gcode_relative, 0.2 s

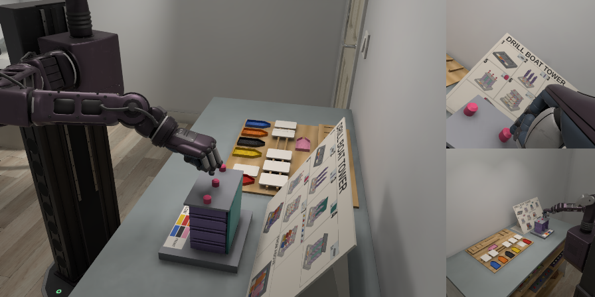R 610 -165 1000, 28 20 -94, 89 30 33, 0, tips 18 36 68, 15 36 103, 5 37 62, -9 34 55, -18 33 50. Base. Camera 996 -731 1419, -47 74 -47, 84 54 1

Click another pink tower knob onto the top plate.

G91 G1 X1.2 Y-0.5 Z-9.1
